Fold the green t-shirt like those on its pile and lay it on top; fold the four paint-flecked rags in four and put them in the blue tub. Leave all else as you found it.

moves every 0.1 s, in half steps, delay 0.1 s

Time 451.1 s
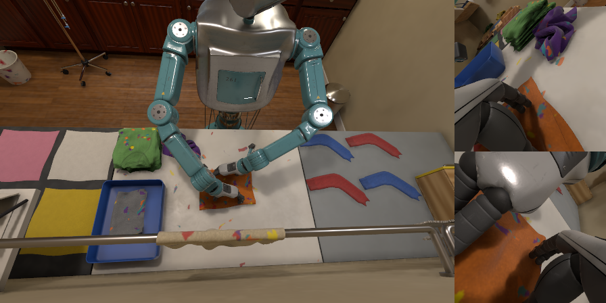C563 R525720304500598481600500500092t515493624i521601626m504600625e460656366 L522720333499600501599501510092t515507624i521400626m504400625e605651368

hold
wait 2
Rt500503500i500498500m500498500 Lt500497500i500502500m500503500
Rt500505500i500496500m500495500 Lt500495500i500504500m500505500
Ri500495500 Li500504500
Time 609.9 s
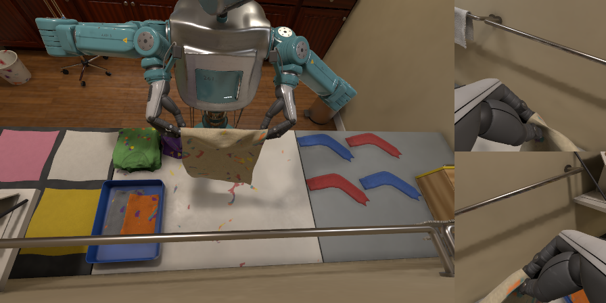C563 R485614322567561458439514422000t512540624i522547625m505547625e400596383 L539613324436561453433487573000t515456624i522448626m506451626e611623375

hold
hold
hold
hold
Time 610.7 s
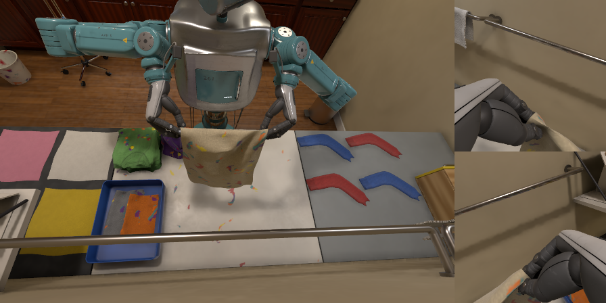C563 R485614322567561458439514422000t512540624i522547625m505547625e400596383 L539613324436561453433487573000t515456624i522448626m506451626e611623375

hold
hold
hold
hold
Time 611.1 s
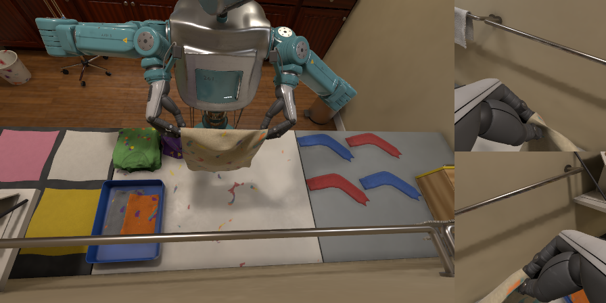C563 R485614322567561458439514422000t512540624i522547625m505547625e400596383 L539613324436561453433487573000t515456624i522448626m506451626e611623375

hold
hold
hold
hold
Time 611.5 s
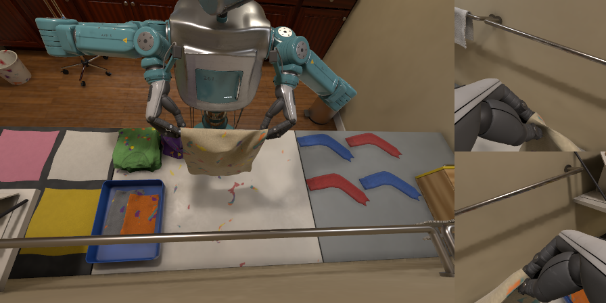C563 R485614322567561458439514422000t512540624i522547625m505547625e400596383 L539613324436561453433487573000t515456624i522448626m506451626e611623375

hold
hold
hold
hold
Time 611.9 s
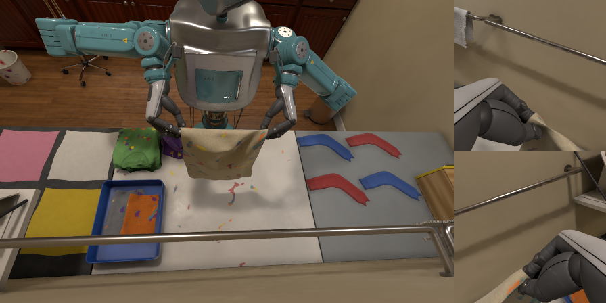C563 R485614322567561458439514422000t512540624i522547625m505547625e400596383 L539613324436561453433487573000t515456624i522448626m506451626e611623375

hold
hold
hold
hold
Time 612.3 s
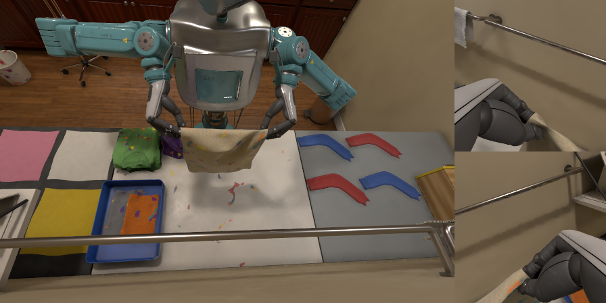C563 R485614322567561458439514422000t512540624i522547625m505547625e400596383 L539613324436561453433487573000t515456624i522448626m506451626e611623375

hold
hold
hold
hold
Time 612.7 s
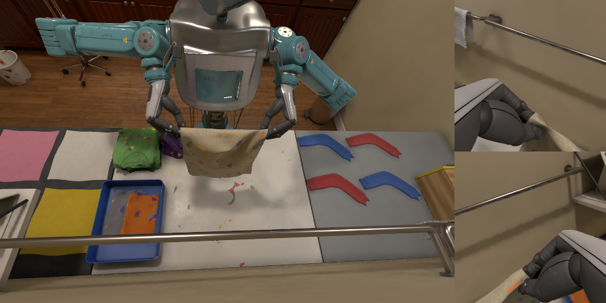C563 R485614322567561458439514422000t512540624i522547625m505547625e400596383 L539613324436561453433487573000t515456624i522448626m506451626e611623375

hold
hold
hold
hold
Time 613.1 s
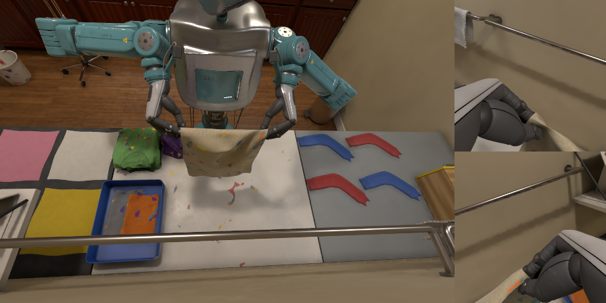C563 R485614322567561458439514422000t512540624i522547625m505547625e400596383 L539613324436561453433487573000t515456624i522448626m506451626e611623375

hold
hold
hold
hold
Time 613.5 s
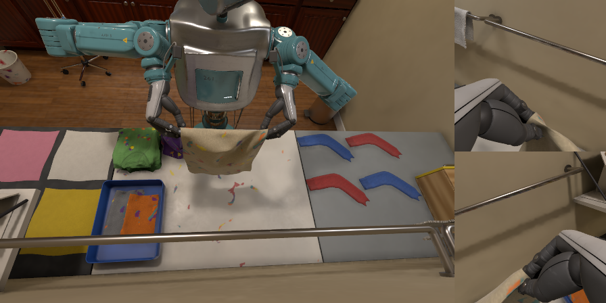C563 R485614322567561458439514422000t512540624i522547625m505547625e400596383 L539613324436561453433487573000t515456624i522448626m506451626e611623375

hold
hold
hold
hold
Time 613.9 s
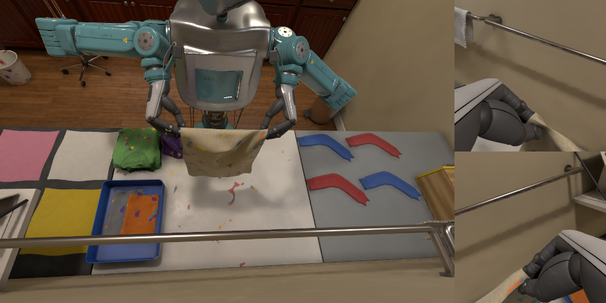C563 R485614322567561458439514422000t512540624i522547625m505547625e400596383 L539613324436561453433487573000t515456624i522448626m506451626e611623375

hold
hold
hold
hold
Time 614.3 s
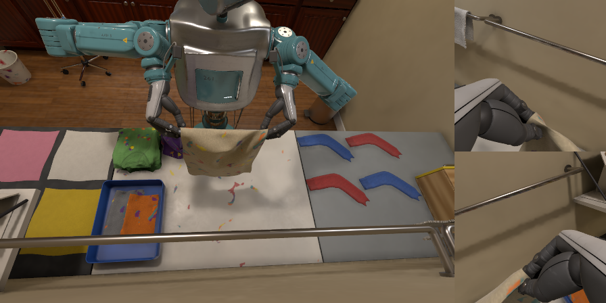C563 R485614322567561458439514422000t512540624i522547625m505547625e400596383 L539613324436561453433487573000t515456624i522448626m506451626e611623375

hold
hold
R504504504502500500500 L504504504502500500500
R508508508 L508508506504500500500
R510512510504500500500 L512512508e516500511
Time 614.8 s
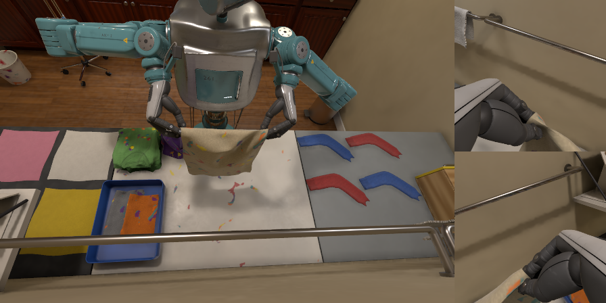C563 R486614323567561459439514422000t512540624i522547625m505547625e401596383 L540614325436562454433486573000t515456624i522448626m506451626e612624375

R510512510504500500500 L512512510504502500500e522496515
R510512510504500500500 L514512510504502500500e521494517
R512512510504498500500 L514512510504500500500e521494517
R512516510506498500500 L514514510506500500500
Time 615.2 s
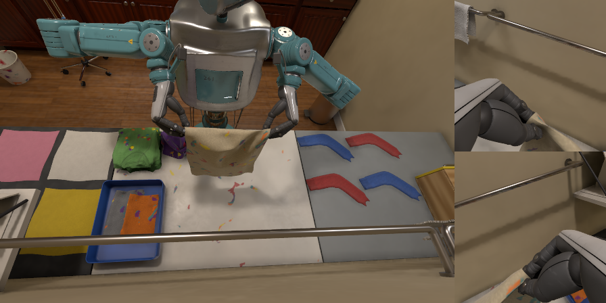C563 R488617325567563461439516422000t512540624i522547625m505547625e402596382 L543617327436563456434484573000t515456624i522448626m506451626e616623378

R512516510 L514514510
R512516512504500500500e504494498 L514516512506500500500
R512518512506500500500 L512518512506500500500
R512518512506500500500 L512518512506500500500
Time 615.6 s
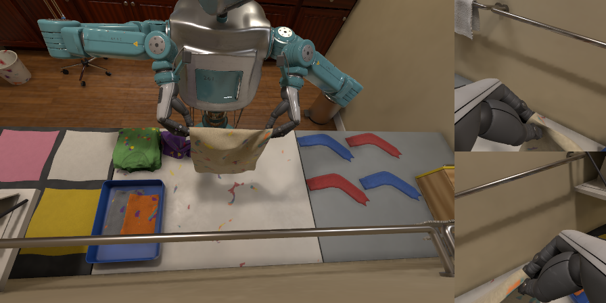C563 R490620328568564463440519423000t512540624i522547625m505547625e403595381 L545620330436564458434481572000t515456624i522448626m506451626e619624381

R512520512506498500500 L512518512506502500500
R512520512508498500500 L514520512506502500500
R512520512508500500500 L512522512508502500500
R510522512508500500500 L512522512508500502500
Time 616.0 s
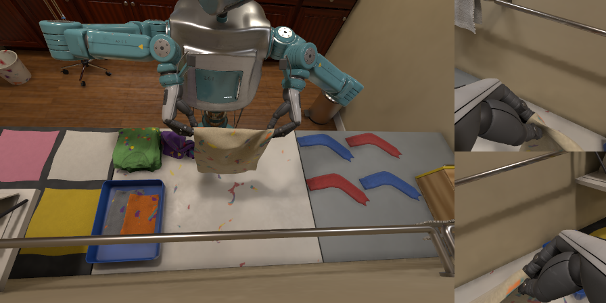C563 R493625331568566467440523423000t512540624i522547625m505547625e405596379 L548624333435566462435477572000t515456624i522448626m506451626e622626384

R510524512508498498500 L512524512508500502500
R510524514510498498500 L512524514510502500500
R512524514510498500500 L512524514510502500500
R512526514510498500500 L512526514510502500500
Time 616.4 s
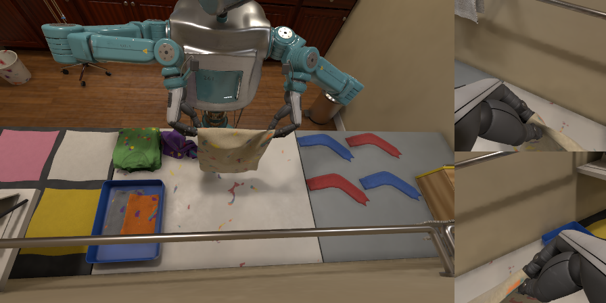C563 R495630334569567472441528424000t512540624i522547625m505547625e406597378 L550629336434567467436472571000t514456624i522448626m506451626e625629387

R510528512510498500500 L512528512510502500500
R508528512510498500500 L510528510510502500500
R508528510508498500500e506500496 L508528510508502500500
R506528506506498500500e506502496 L506528508506502500500
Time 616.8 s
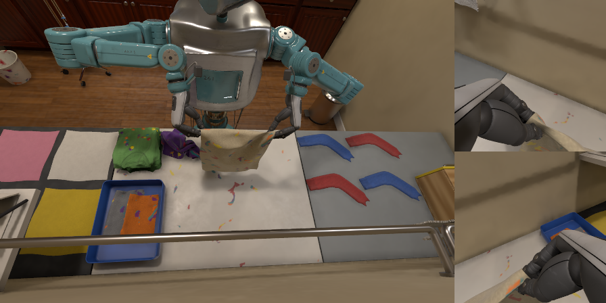C563 R497635336569569477442533425000t512540624i522547625m505547625e407598377 L552635338433569472437467570000t514456624i522448626m506451626e627630389

R504528502504498502500 L504528504506502498500
R500530496 L500530496
R500530488502500502500 L500530488502500498500
R501530478502500502500 L501530480502500498500
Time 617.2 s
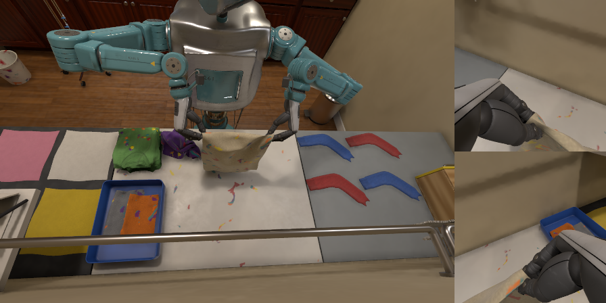C563 R497642336568570479442534426000t512540624i522547625m505547625e408600375 L552642338434570475437466570000t514456624i522448626m506451626e628634391

R501530472 L501530474502500498500
R501530468502498502500 L501532468
R501532468 L501532466500500498500
R501530468 L501530468502500498500
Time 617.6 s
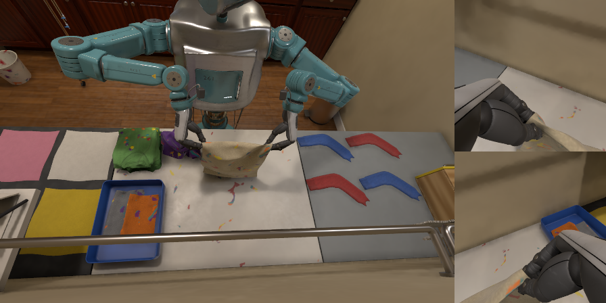C563 R498648330567572481443534426000t512540624i522547625m505547625e409605373 L553648332435572476437466569000t514456624i522448626m506451626e627637391

R501530470500500502500 L501530470502502498500
R501530470 L501530470
R501530472 L501530472
R501528472500498502500 L501528472500500498500
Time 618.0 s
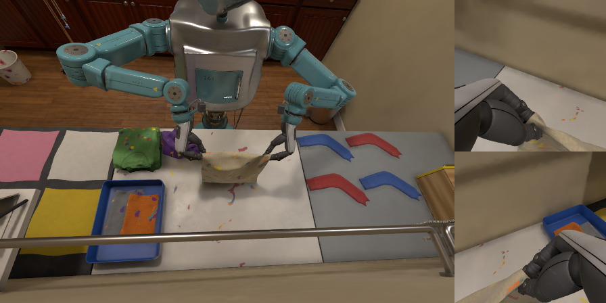C563 R498654324567572481442534426000t512540624i522547625m505547625e410607371 L553654326435572477437466570000t514456624i522448626m506451626e626639390

R501528472e510508492 L501528472500502498500
R501528472500498502500 L501528474500502498500
R501528474 L503530474498502498500
R501528474500498502500 L501528472
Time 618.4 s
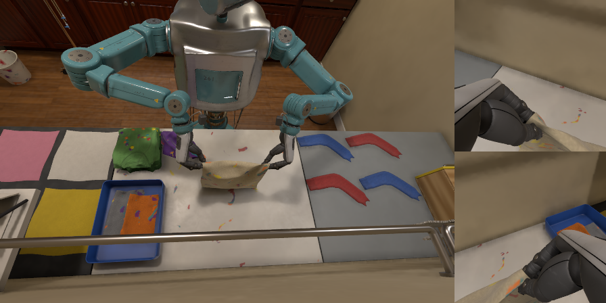C563 R498661318566573483443533425000t512540624i522547625m505547625e413611369 L553661320436573478438467571000t514456624i522448626m506451626e624643389

R501528472 L501526472500502498500
R501528472498498502500 L501526472500502496500
R501526474498498502500 L501528472
R501524474 L501526474498502498500
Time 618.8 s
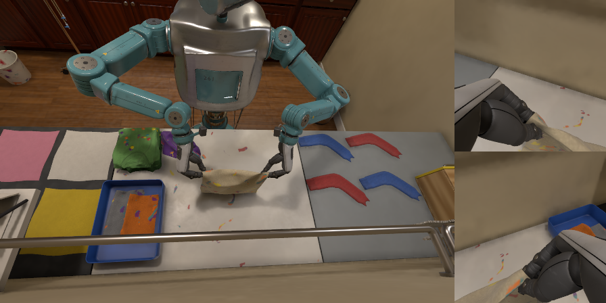C563 R498667312565574483444532424000t512540624i522547625m505547625e415614367 L553666314437575479438468572000t514456624i522448626m506451626e622645387

R501524474500498502500 L501526474
R501524474 L501524474500502498500
R501526474500498502500 L501524474500502496500
R501524474498498504500 L501524476
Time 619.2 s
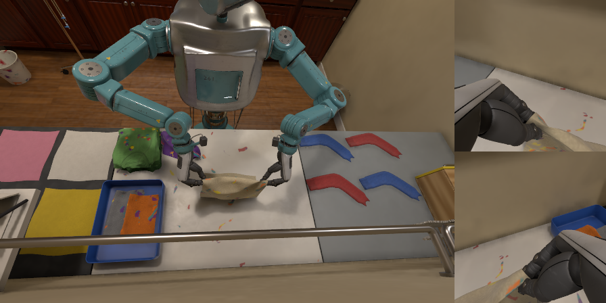C563 R499672306564575484445531423000t512540624i522547625m505547625e417618365 L554672309438575480439469573000t514456624i522448626m506451626e619647386

R501522478e516502493 L501522478498502498500
R500512486e508500496 L502512486
R500502494500500500500 L500504494
hold
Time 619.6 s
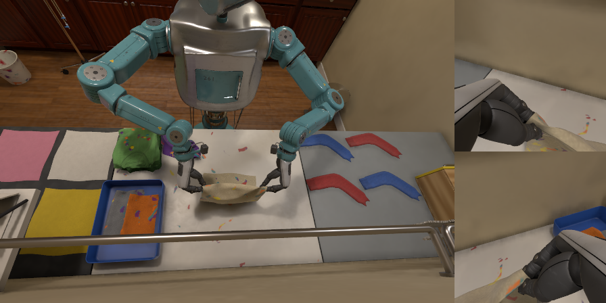C563 R499675303563576484444530422000t512540624i522547625m505547625e419618365 L554675305438576480439470574000t514456624i522448626m506451626e618648385

hold
hold
hold
hold
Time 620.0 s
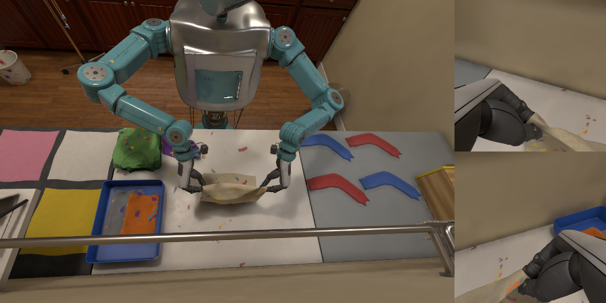C563 R499675303563576484444530422000t512540624i522547625m505547625e419618365 L554675305438576479439470574000t514456624i522448626m506451626e618648385

R500510492500498502500 L500508490500500498500
R501518482 L501518482
R501522476500498502500 L501522476500502498500
R501520476 L501520476500502498500
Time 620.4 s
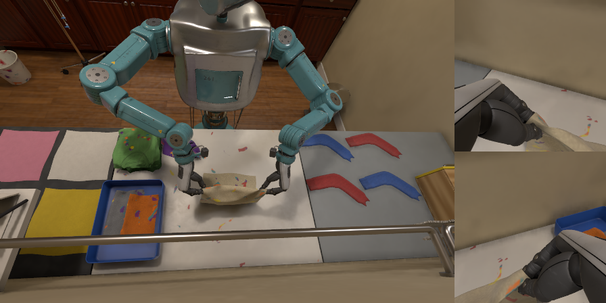C563 R499678300563576485445529422000t512540624i522547625m505547625e421620364 L554678302439576480439471574000t514456624i522448626m506451626e616649384

R501518478498498502500 L501518478500502496500
R501518480498498504500 L501518480
R501518480 L501518480498502498500
R501516480500498502500 L501518480498502498500
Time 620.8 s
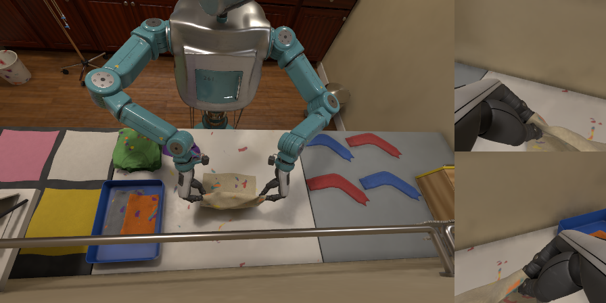C563 R499681296561578485445528421000t512540624i522547625m505547625e423622363 L554681298440577481440472574000t514456624i522448626m506451626e614650382

R501516482500498502500 L501516482
R501514482 L501514482500500498500
R501514484500500502500 L501514484500502496500
R503512484 L501512484
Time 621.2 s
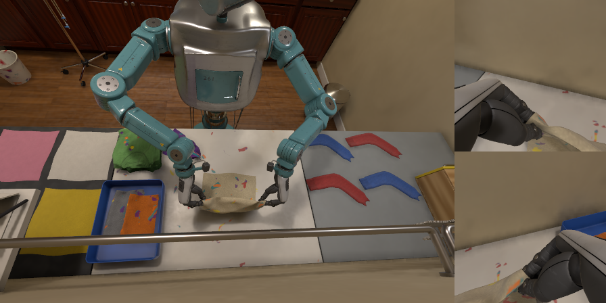C563 R499685292560578485446527420000t512540624i522547625m505547625e426625362 L554685294441579481440473575000t514456624i522448626m506451626e611651381

R500512486498498502500 L500512486
R500510488e512500496 L500510488500500498500
R500506492500500502500 L500506492
hold
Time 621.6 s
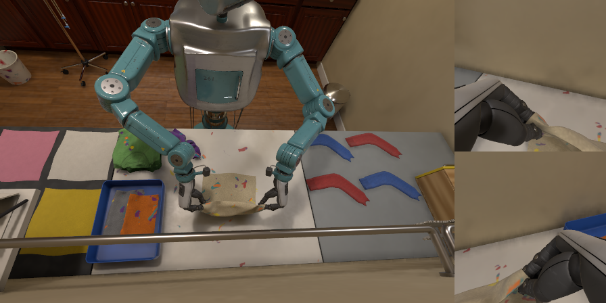C563 R499687290560579485446526420000t512540624i522547625m505547625e429625361 L554687292442579481440474576000t514456624i522448626m506451626e609651379

hold
hold
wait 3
R498504510504502500500 L500504508504502500500
R497508520506504498500 L499510516508502502500
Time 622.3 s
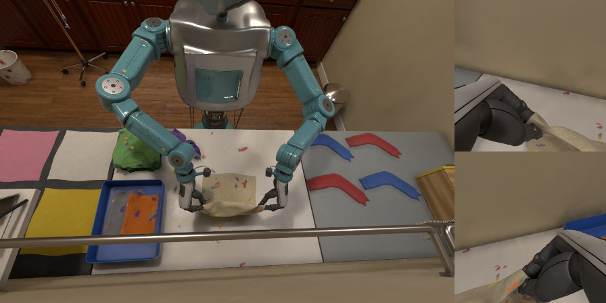C563 R499687290559579486446526420000t512540624i522547625m505547625e429625361 L554687292442579481440474576000t514456624i522448626m506451626e609651380

R497512526508504498500 L497514522510502502500
R497514530510504498500 L497516524512502502500
R497514532512506498500 L499518526514504502500
R497516534514506498500 L499518526516504501500
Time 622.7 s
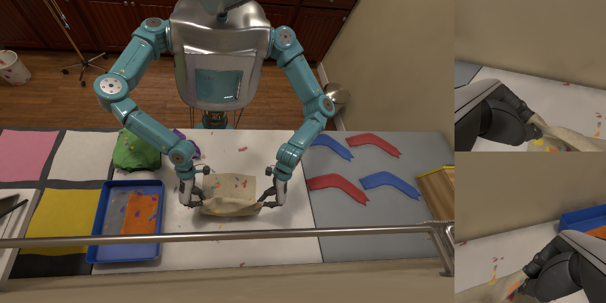C563 R499689295560579489444532424000t512540624i522547625m505547625e426626362 L554690297440579488442467574000t514456624i522448626m506451626e610652381

R499518534516506499500 L497520528518504501500
R499520534516506499500 L497522530518504501500e504496500
R499522534516504499500 L499524530518504501500
R499522534516504499500e498500500 L499524528516502501500
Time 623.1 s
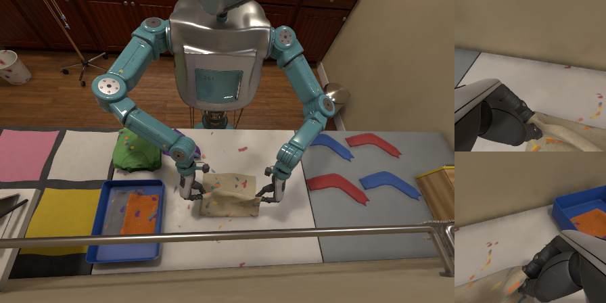C563 R498693303560579494441540430000t512540624i522547625m505547625e425627362 L553694303440580500444458571000t514456624i522448626m506451626e611652381

R499524534518506499500 L499526528518500501500
R499526532520506499500 L499528528520498501500
R499530530520504499500 L499528528520498499500
R497530528520502499500 L499530528518496499500
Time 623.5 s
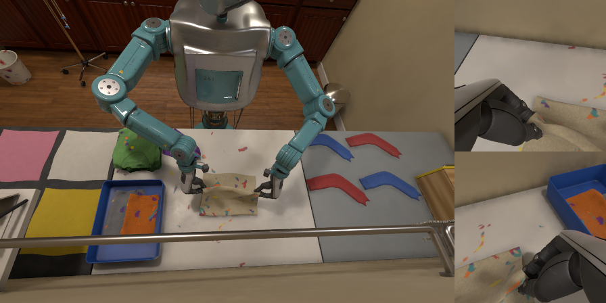C563 R498699310561579502439550438000t512540624i522547625m505547625e425628362 L553700309439579510444449565000t514456624i522448626m506451626e610653381

R499532528520502499500 L499528526518494499500
R499532528520502501500 L499528526518494501500
R499528526518502501500 L499526524518496501500
R499528524518502499500 L501526524516496499500
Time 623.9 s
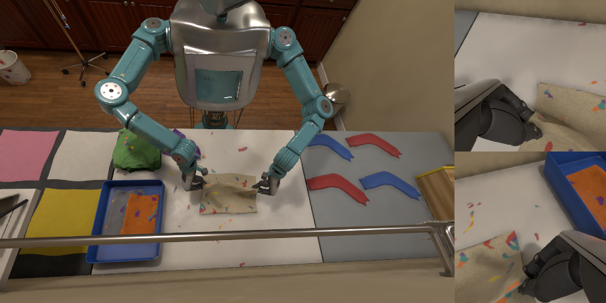C563 R498704315562578511438557446000t512540624i522547625m505547625e425631362 L553705314439578517442442557000t514456624i522448626m506451626e610655381

R501526524518502499500 L501524522516496499500
R501524522516504501500 L499524522516498499500
R499522522516504501500 L499522520516498501500
R499522520514502498500 L499520518514498500500
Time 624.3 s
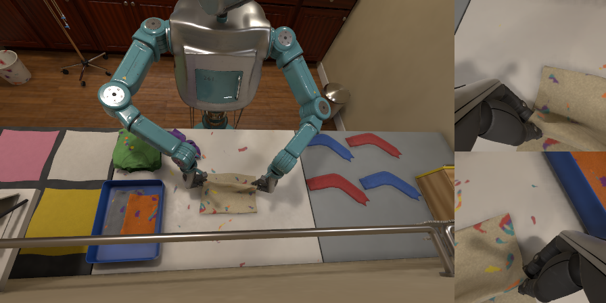C563 R498710321562576520437564455000t512540624i522547625m505547625e426635362 L553710320439575525440436548000t514456624i522448626m506450626e608656381

R499520518514502498500 L499518516512498498500
R499518518514502500500 L501518516512498498500
R500516514512502500500 L502516514512498498500
R500514514510502500500 L502514514510498498500
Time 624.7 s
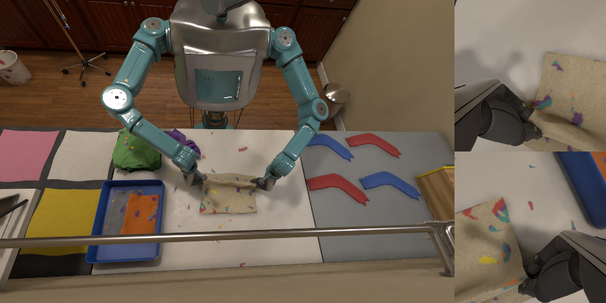C563 R498714326563573527437568464000t512540624i522547625m505547625e427638363 L553714324439573531439431540000t514456624i522448626m506450626e607658381

R500512512510502500500 L500512512510498500500
R502510510508502500500e508502498 L500510510508498500500
Re504498498
R500502502
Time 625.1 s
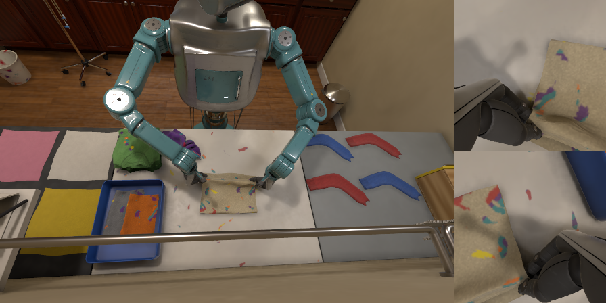C563 R498717328563571531436571469000t512540624i522547625m505547625e428639362 L553716326439571535439429535000t514456624i522448626m506450626e606659381

hold
hold
L500500500
hold
R500498500502500500500 L500500500502500500500
